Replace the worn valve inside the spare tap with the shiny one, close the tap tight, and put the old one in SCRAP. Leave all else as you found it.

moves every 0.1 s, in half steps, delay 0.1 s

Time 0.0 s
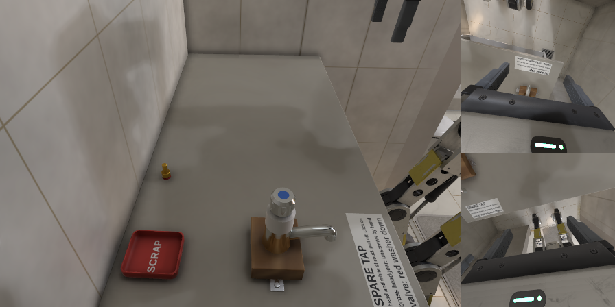C540 R577551410500600500503500600110e602509476 L596563330499600500496500400110e657513292

hold
B504500499
B516500496
B531500492
B545499488
B554499485
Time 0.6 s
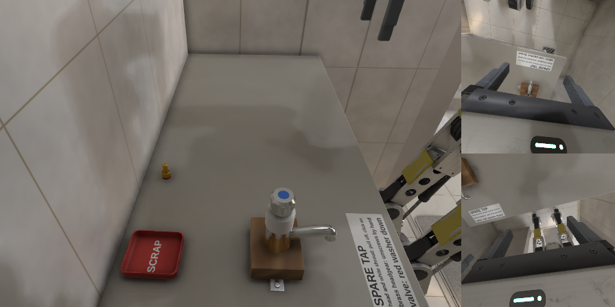C540 R566551412500600500506500600110e592509478 L582563332499600500494500400110e643513293

B558499484
B556500485
B550500487
B539500490
B525499493
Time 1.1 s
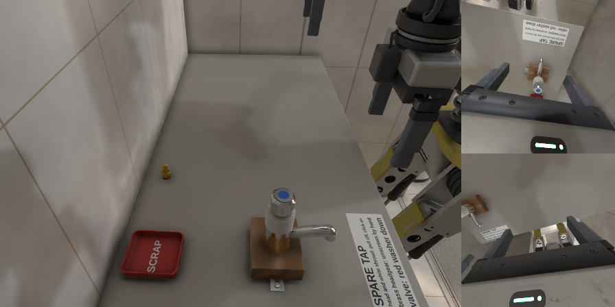C540 R537551420500600500511500599110e567509484 L550563339500600500489500401110e608513296

B510499497
hold
hold
hold
hold
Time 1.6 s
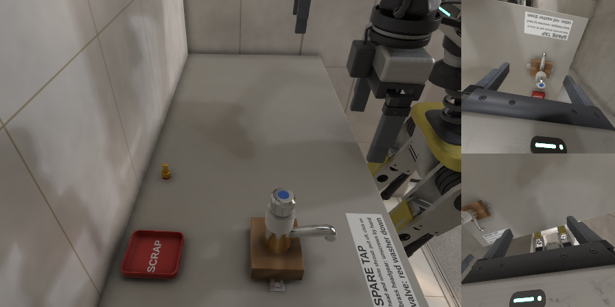C540 R536551421500600500511500599110e565509485 L548563340499600500488500401110e606513297

hold
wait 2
L499500498
L498500491501502502500
L498502484501504502500
L494504477502506503500e513518490
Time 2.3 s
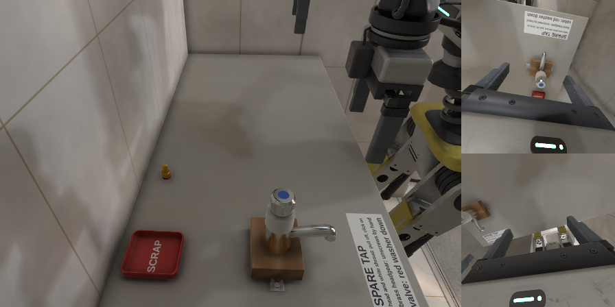C540 R535551421500600500511500599110e565509485 L547563339499600500487500401110e606515296

L494506469505508503500e517522489
L494508467505510503500e516532485
L493512462505514503500e513540484
L490518462507518505500e510548484
L487522464507520505500e506552485
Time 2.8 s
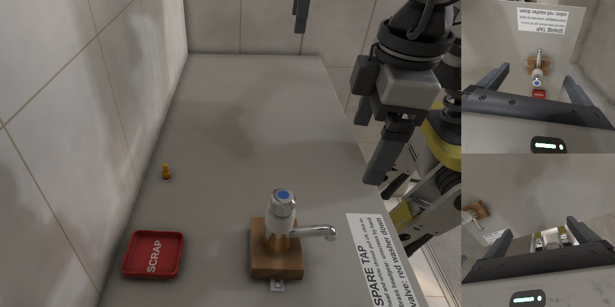C540 R535551421500600500511500599110e565509485 L545565330496600505477504403110e610524292

L485528468507524502500e497556487
L484532474507530502500e490560490
L481536482505534503500e484560492
L475536491504538505500e473556496
L472536500502540503500e464554503
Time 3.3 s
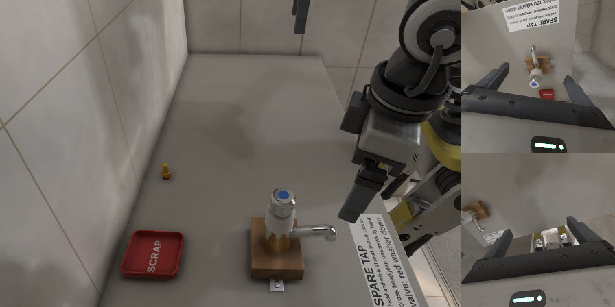C540 R535551421500600500511500599110e565509485 L540574323495599513452509413110e607540290

L468534508500544503500e455550505
L466530515497546502500e451540509
L464524519497546502500e449530513
L462516523494544502500e448524515
L465510523491544502500e450516517
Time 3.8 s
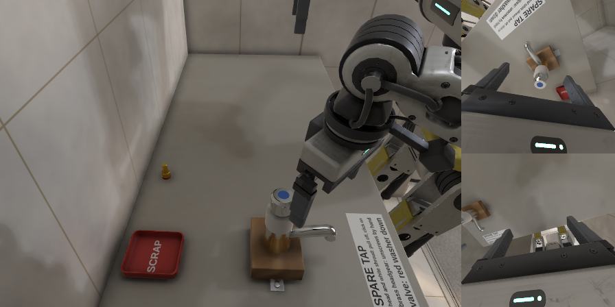C540 R535551421500600500511500599110e565509485 L531581326499599513421508440110e593550293

L466506522490542503500e451504519
L469502519490536503500e460502517
L471498518490532503500e464496516
L476496514491526502500e468496515
L483494511493520501500e474494513
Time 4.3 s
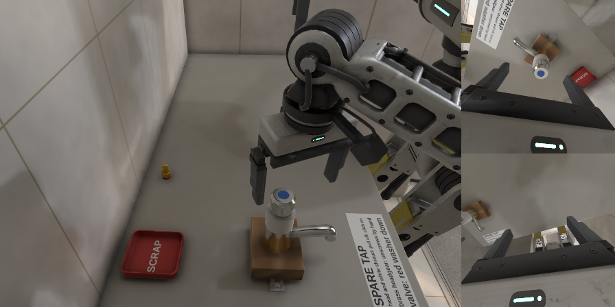C540 R535551421500600500511500599110e565509485 L523582332500600504405501470110e582550298

L488496507493514501500e483492508
L494498505496508501500
L497500502
hold
L500500500500500500500
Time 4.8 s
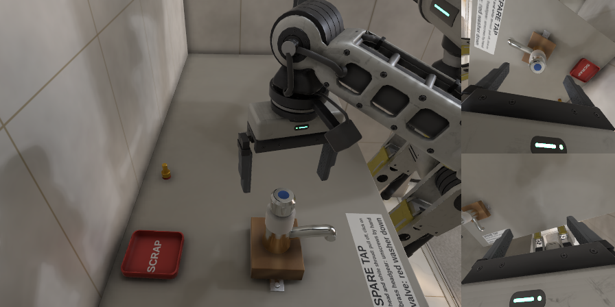C540 R535551421500600500511500599110e565509485 L520581333500600500402500479110e580549299

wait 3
R502500516 L502516499500500500460
R503500533 L503532498500500500460
R503500536 L502546499500500500460
R504500530 L502554499500500500487
R501500517 L502548499
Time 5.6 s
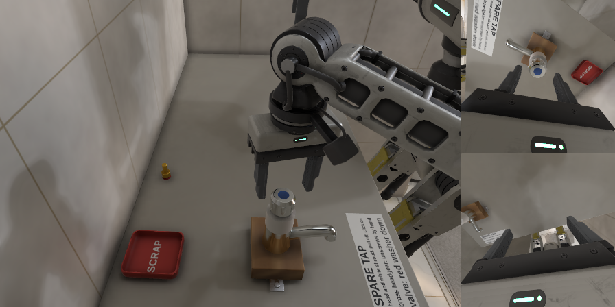C540 R536551427500600500511500599110e566509492 L521589333500600500402500479057e582551298

L502532499500500500491
R500500500 L500516500
hold
L500502500
L500500500500500500460
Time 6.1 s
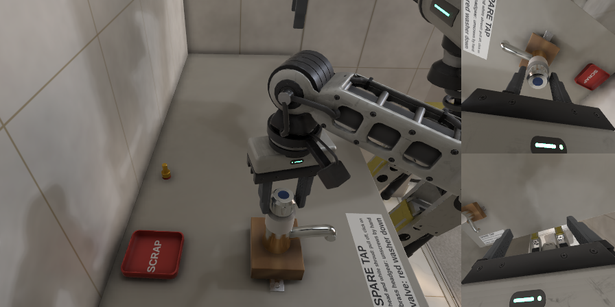C540 R536551428500600500511500599110e567509492 L521595333500600500402500479048e583552298

L500500500500500500460
L500500500500500500490
L500500500500500500490
L500500500500500500490
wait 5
L500486500
L500470500500502500500
L500444500501516502500
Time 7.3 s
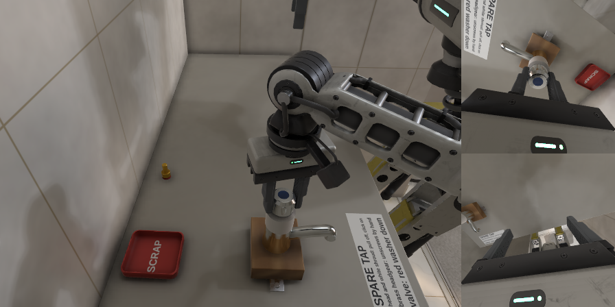C540 R536551428500600500511500599110e567509492 L521594333501600500402501480037e582552298

R504498502 L501424504500532503500
L509440518500538500500
L515464534500540500500
L528494557500540500500
L540520576500540500500
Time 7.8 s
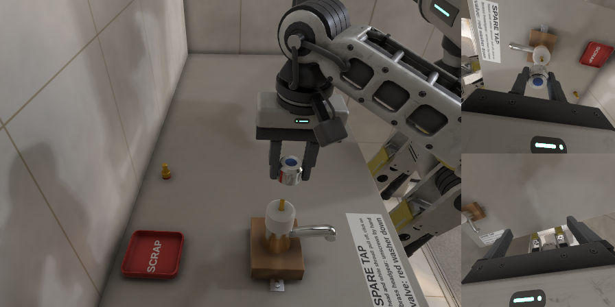C540 R536551428500600500511500599110e567509492 L524581340499600500401499513037e580550299

L543542583500540497500
L539558581502538499500
L536572571502538499500
L530584560500540500500e489524512
L522594544500540500500
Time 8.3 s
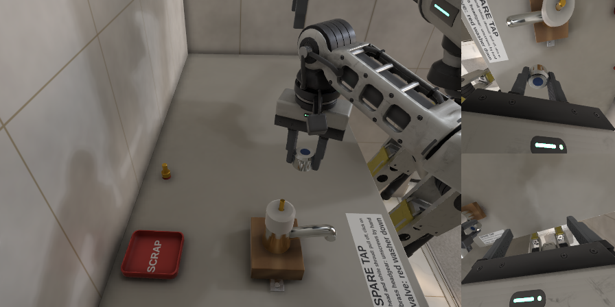C540 R536551428500600500511500599110e567509492 L535598360500600500412500548037e576556303

L515598532500538500500
L511590520502538499500
L506578511501536502500
L502558503501522502500
L501538502
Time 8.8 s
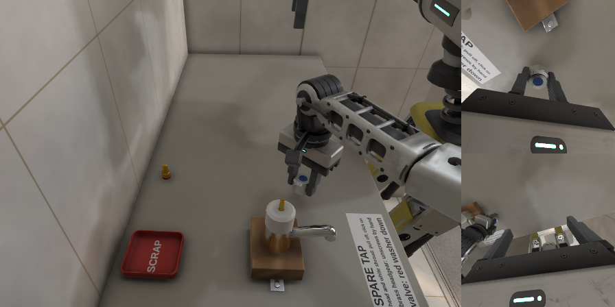C540 R536551428500600500511500599110e567509492 L537620365500600500432500573037e576563304

L500518500
L500506500500500500500
hold
hold
L500508500
L500516500
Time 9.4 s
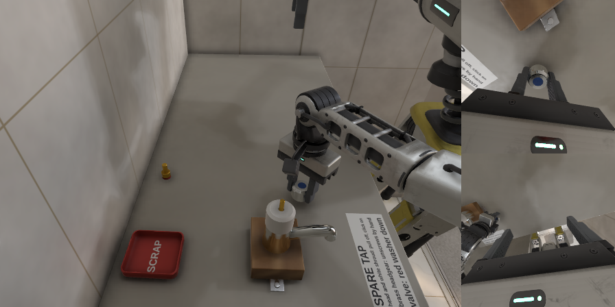C540 R536551428500600500511500599110e567509492 L537623365500600500432500573037e576564305

L500520500
L500518500
L500512500
L500506500500500500517
hold
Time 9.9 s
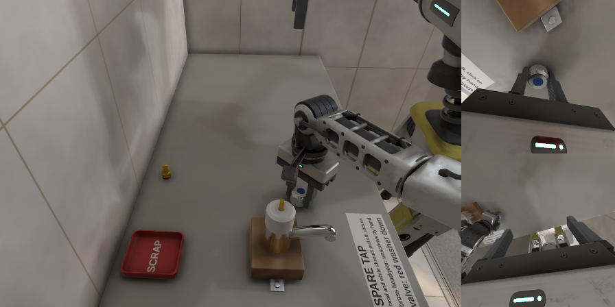C540 R536551428500600500511500599110e567509492 L537627365500600500432500573037e577566305

hold
hold
L500496500500502500500
L500482500500514500500
L500462500500526500515
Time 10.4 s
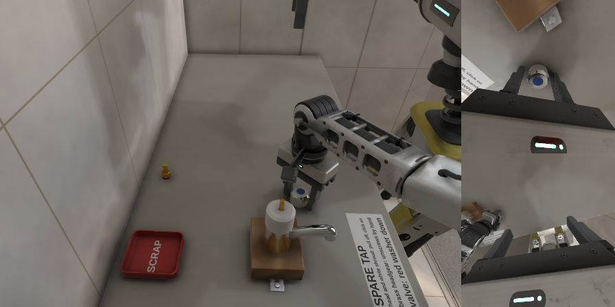C540 R536551428500600500511500599110e567509492 L537626365500600500435500576054e577565305

L499436498500534500500
L495416494500534500500
L491406482500534500500
L485406468500534500500
L477416452500534500500
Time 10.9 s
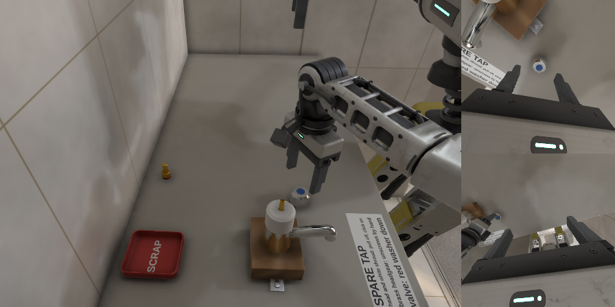C540 R536551428500600500511500599110e567509492 L535604361500600500462500593069e576557303

L469428438500534500500
L463444427500534500500
L459456420500534500500
L459472420500534500500
L464490426500534500500
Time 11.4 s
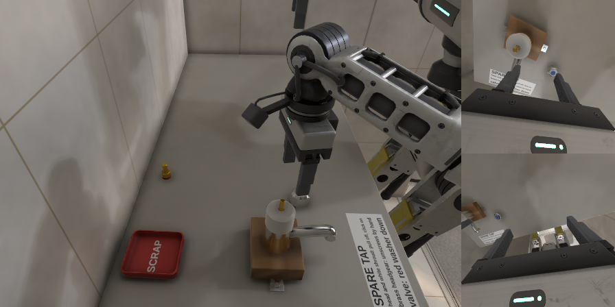C540 R536551428500600500511500599110e567509492 L525590342500600500493500600069e581551299

L472514443500534500500
L480536462500534500500
L489554480498534501500
L497562492498532501500
L502552499500520500500e508504497
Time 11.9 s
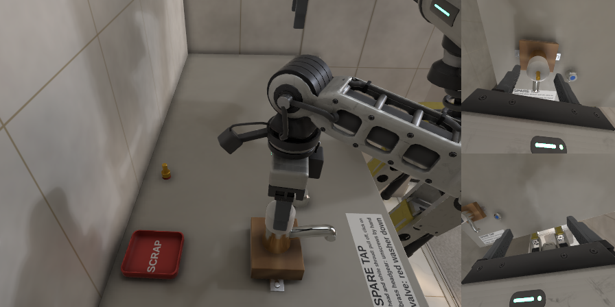C540 R536551428500600500511500599110e567509492 L521600333500600500524500597069e583553298

L500536500500506500489
L498518501
hold
L500502500
L500500500500500500460
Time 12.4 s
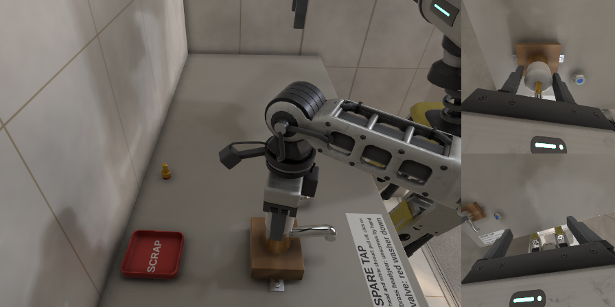C540 R536551428500600500511500599110e567509492 L521605333500600500526500596058e583553298

L500500500500500500460
L499500498500500500490
L499500498500500500490
L499500498500500500490
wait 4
L499486498
L499470498
L500450500
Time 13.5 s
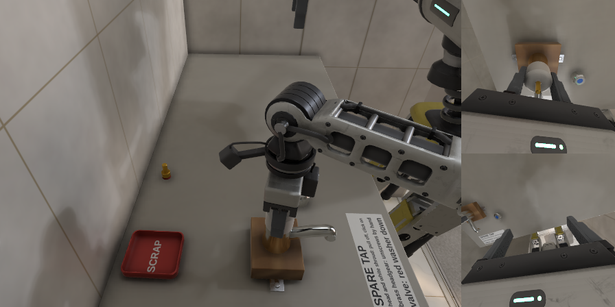C540 R536551428500600500511500599110e567509492 L521603333500600500526500596046e583553298

L500438500
L500426500500506500500
L500422503500510500500
L498436514500512500500
L496462527500512500500
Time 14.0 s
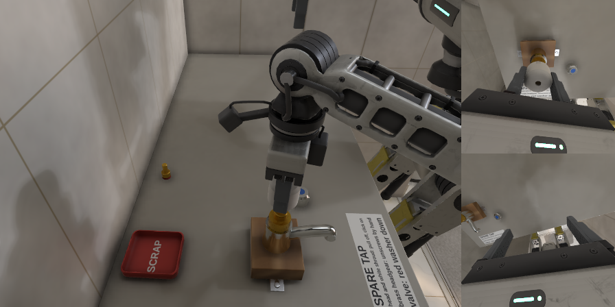C540 R536551428500600500511500599110e567509492 L521585334500600500531500595046e580549299

L492498547500512500500
L488528566500512500500
L487552577500512500500
L485564578500512500500e462520530
L486574575500512500500
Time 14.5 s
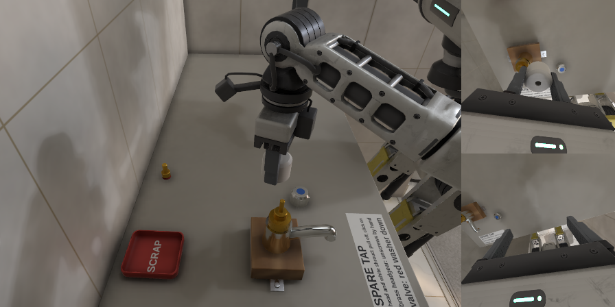C540 R536551428500600500511500599110e567509492 L518590349500600500542500591046e571553306

L488578571500512500500
L489584563500512500500
L491586553501512502500
L494580538501512502500
L496572524500510500500
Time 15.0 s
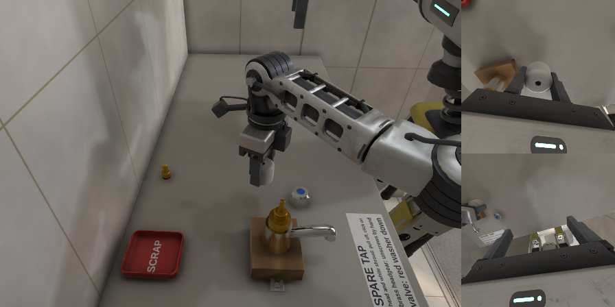C540 R536551428500600500511500599110e567509492 L515612366500600500552500586046e564563314

L497554512500506500500
L499536506
L500516500
hold
hold
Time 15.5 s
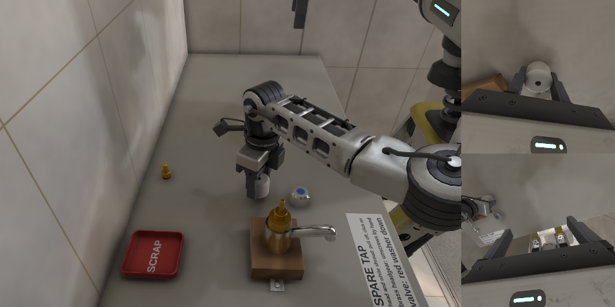C540 R536551428500600500511500599110e567509492 L515622369500600500555500584046e564566316

L500500500
L500502500
L500510500
L500518500
L500522500
L500518500
L500512500
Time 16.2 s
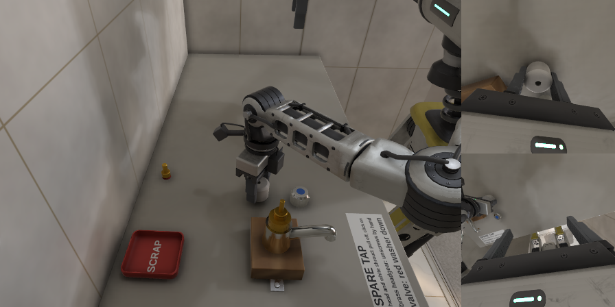C540 R536551428500600500511500599110e567509492 L515626368500600500555500584046e564568316

L500506500500500500517
L500504500
hold
hold
L500496500
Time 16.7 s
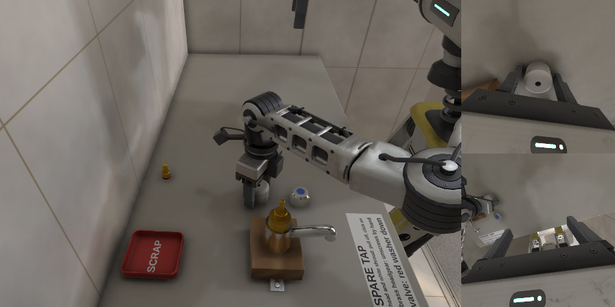C540 R536551428500600500511500599110e567509492 L515628368500600500555500584063e564568317

L500482500500496500500
L500462500500492500500
L500434497500490500500
L501414492500490500500
L504406476500490500500
